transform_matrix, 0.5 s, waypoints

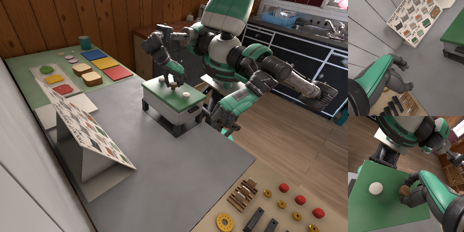R 461 72 196, 1 -1 -100, -97 25 -1, 32, tips 15 25 124, 24 71 125, 7 72 125, -10 40 66, -22 39 60. L 484 405 231, 0 0 -100, -97 26 0, 45, tips 15 -17 124, 24 -77 125, 6 -76 126, -10 -40 66, -21 -39 60. Base. Camera 905 668 638, -47 -60 -65, -82 57 7
right matrix: -0.254 -0.967 0.007 0.461 -0.967 0.254 -0.012 0.072 0.010 -0.010 -1.000 0.196; gripper: 0.032; thumb: 0.015 0.025 0.124; index: 0.024 0.071 0.125; middle: 0.007 0.072 0.125; ring: -0.010 0.040 0.066; little: -0.022 0.039 0.060
left matrix: -0.261 -0.965 0.001 0.484 -0.965 0.261 0.002 0.405 -0.002 0.000 -1.000 0.231; gripper: 0.045; thumb: 0.015 -0.017 0.124; index: 0.024 -0.077 0.125; middle: 0.006 -0.076 0.126; ring: -0.010 -0.040 0.066; little: -0.021 -0.039 0.060
base: 0.000 0.000 0.000

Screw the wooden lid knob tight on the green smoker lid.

right matrix: -0.782 -0.623 0.006 0.460 -0.623 0.782 -0.014 0.072 0.004 -0.015 -1.000 0.193; gripper: 0.013; thumb: 0.018 0.055 0.113; index: 0.022 0.055 0.121; middle: 0.005 0.055 0.120; ring: -0.010 0.040 0.061; little: -0.020 0.039 0.055
left matrix: -0.261 -0.965 0.001 0.485 -0.965 0.261 0.002 0.405 -0.002 -0.001 -1.000 0.231; gripper: 0.044; index: 0.023 -0.077 0.125
